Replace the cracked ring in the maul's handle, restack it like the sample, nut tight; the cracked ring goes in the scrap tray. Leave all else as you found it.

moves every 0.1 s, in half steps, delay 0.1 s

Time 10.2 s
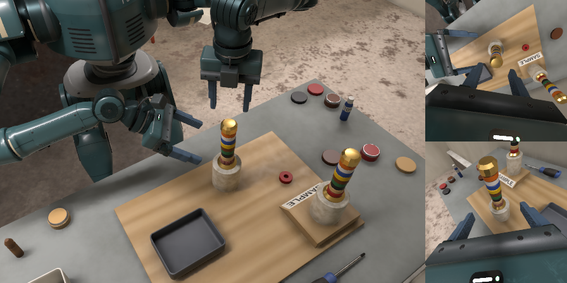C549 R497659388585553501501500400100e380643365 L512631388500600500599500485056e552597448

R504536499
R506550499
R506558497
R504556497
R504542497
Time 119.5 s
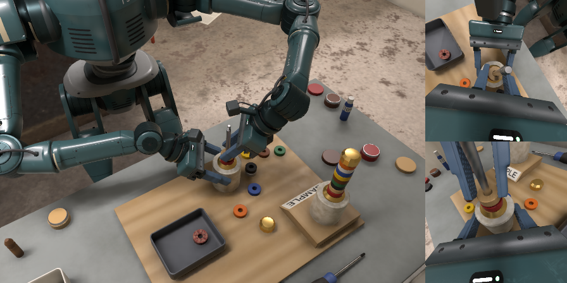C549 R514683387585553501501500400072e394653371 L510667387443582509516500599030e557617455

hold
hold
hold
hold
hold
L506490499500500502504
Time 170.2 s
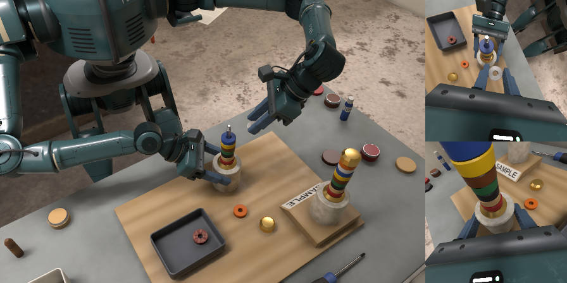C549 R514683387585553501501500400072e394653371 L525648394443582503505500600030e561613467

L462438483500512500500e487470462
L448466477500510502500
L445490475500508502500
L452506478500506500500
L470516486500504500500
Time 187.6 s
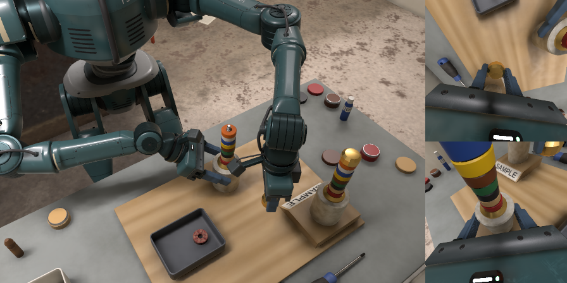C549 R514683387585553501501500400072e394653371 L534669356500600500492500600036e541610430

L485456522500408500500
L485458522500406500500
L485456522500404500500
L483456522500406500500
L483456522498406500500
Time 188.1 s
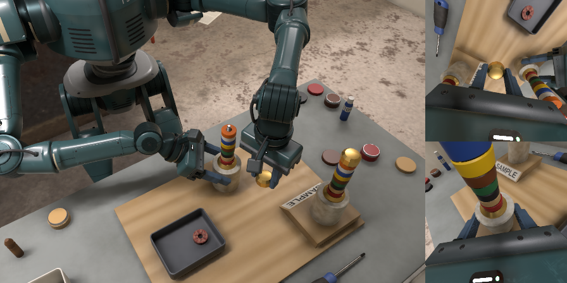C549 R514683387585553501501500400072e394653371 L530657362500600500418500558036e545603435

L485458522498406500500
L485456522500406500500
L485458522500406502500e502468514
L483458522500404500500
L483462524500406500500
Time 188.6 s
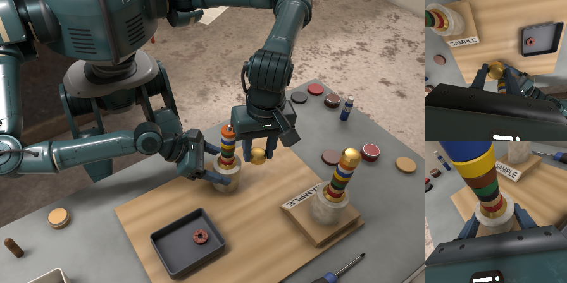C549 R514683387585553501501500400072e394653371 L526646368500600500404500474036e546596440

L483466524500406500500
L483470526500406502500
L478474531500406502500
L475482535500408500500
L473486537500406500500e505474525
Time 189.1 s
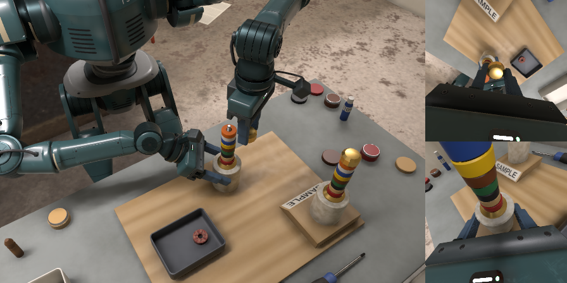C549 R514683387585553501501500400072e394653371 L521638375500600500459500409036e548590445

L473492539500406500500e505476525
L473498539500408500500e505480525
L478502533500420502500
L483504524500438502500
L490510515500462500500
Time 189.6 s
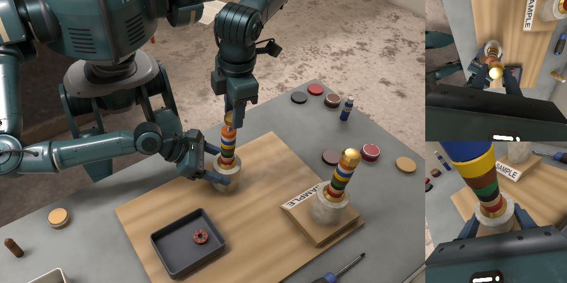C549 R514683387585553501501500400072e394653371 L514637385500600500537500407036e549585451

L493514509500484500500
L498510504
hold
L500500500
hold
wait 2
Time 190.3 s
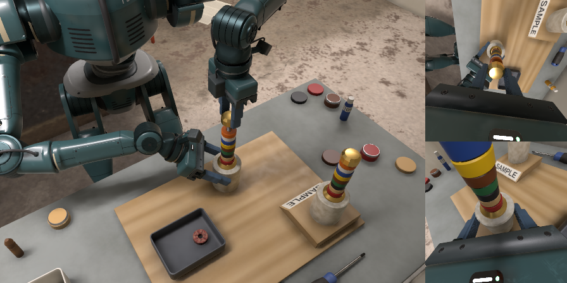C549 R514683387585553501501500400072e394653371 L512639387500600500548500412036e550585452

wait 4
L500500500
hold
hold
hold
L500502500
L500504498
L500508498
L500510500
L500510502
L500508500
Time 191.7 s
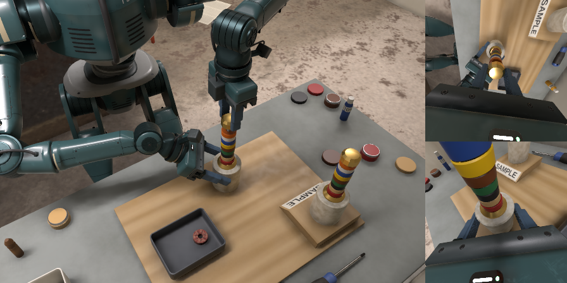C549 R514683387585553501501500400072e394653371 L512641387500600500548500412036e550585452

L500508500
L500510500
L500510500
L500508500
L500504500
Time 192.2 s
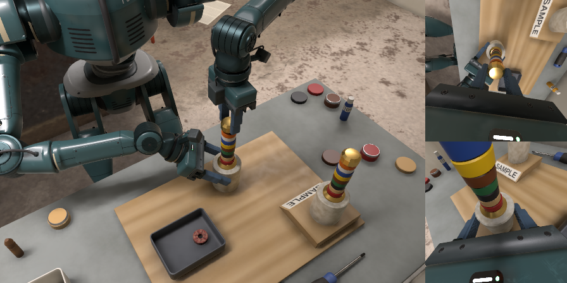C549 R514683386585553501501500400072e394653371 L512644387500600500548500412036e550587452

L500500500
hold
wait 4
L502500500500522500500
L502500500500550500500
L502500500500578498500
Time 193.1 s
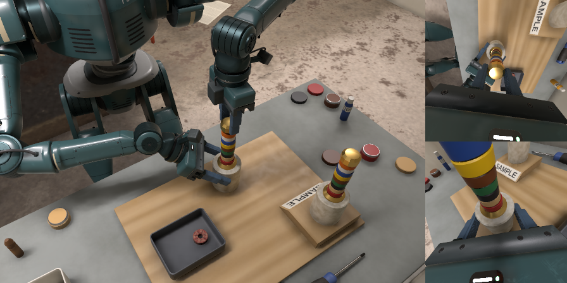C549 R514683386585553501501500400072e394653371 L512644387500600500542500409036e550587452

L500500500500598498500
L500500500500608498500
L500500500500610500500
L500500500502610500500e502508498
L500500500502612500500
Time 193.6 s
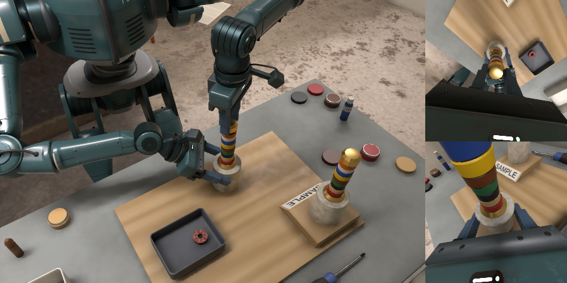C549 R514683386585553500501500400072e394653371 L512644387500600500447500415036e552591451

L500500500500610498500
L502500500500608498500
L500500502502612498500
L500500502502610498500e501508496
L500500502500610498500
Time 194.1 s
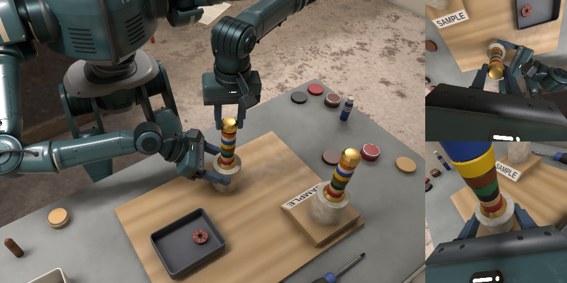C549 R514683387585553500501500400072e394653371 L512644387500600500400500502036e552595450

L502500502500612498500
L502500500500610498500
L500500500502610498500e500506498
L500500500500612498500
L500500500500610500500
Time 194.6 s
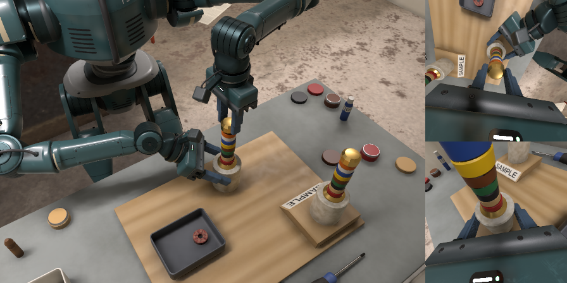C549 R514683387585553501501500400072e394653371 L512644387500600500451500587036e553597450

L502500500500610500500
L500500502500610500500e502506500
L500500502500610498500
L500500500500612498500
L500500500502610500500
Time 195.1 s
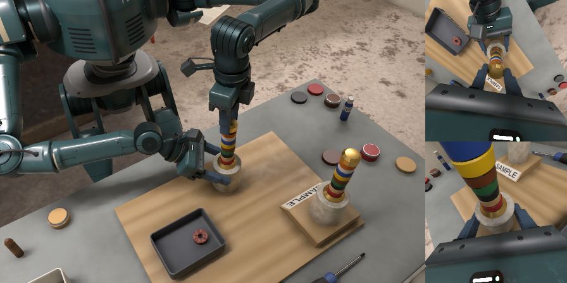C549 R514683387585553500501500400072e394653371 L512644387500600499550500587036e553600449

L500500500502610500500
L500500502502612498500e500506498
L500500502500606498500
L500500500500588498500
L500500500502564500500
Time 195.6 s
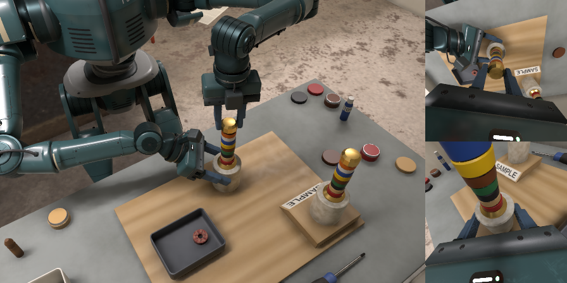C549 R514683387585553500501500400072e394653371 L512644387500600499600500505036e554603449

L500500500502534500500
hold
L500500500500502500500
hold
hold
L500502500500476500510
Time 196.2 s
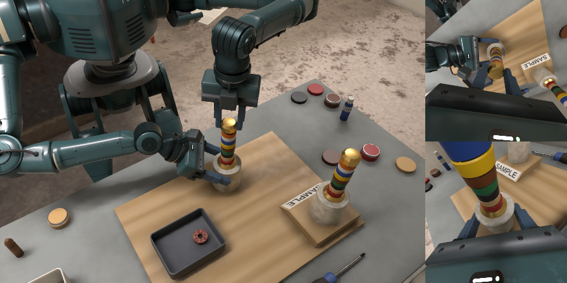C549 R514683387585553501501500400072e394653371 L512644387500600500599500483036e553603448

L500502500500450500500e500492502
L500500500500422500500
L500498500498400500500
L500500500500390500500
L502500500500390500500e498486502
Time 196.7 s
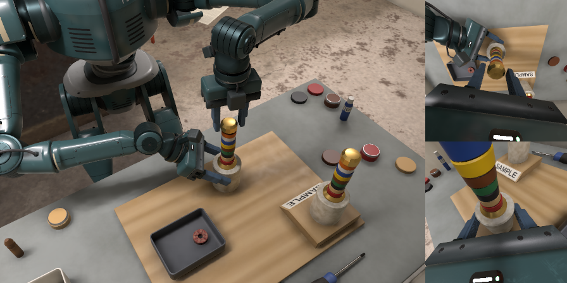C549 R514683387585553501501500400072e394653371 L512644387500600500593500537046e553602449

L500500500500388500500
L500500500498386500500
L500500500500388500500
L500500500500388500500e499488504
L500500500498388500500
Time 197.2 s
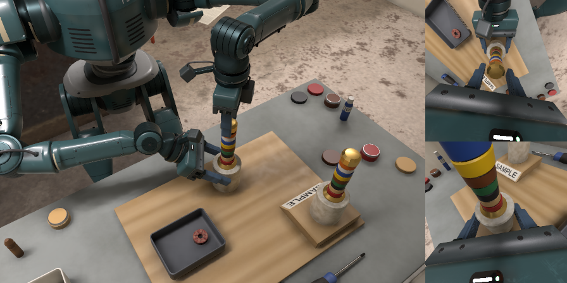C549 R514683387585553501501500400072e394653371 L512644387500600500525500597046e553600449

L500500500498390500500
L500500500500388502500
L500500500500388502500e498488502
L500500500500388500500
L500500500500388500500
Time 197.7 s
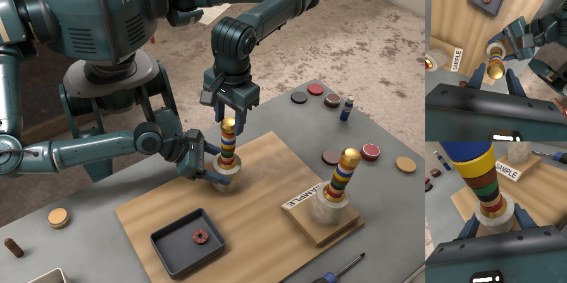C549 R514683387585553501501500400072e394653371 L512645387500600500422500563046e553597450

L500500500498388500500e498486504
L502500500498388500500
L500498500500388500500
L500500498500388500500
L500500498500388500500e496482501
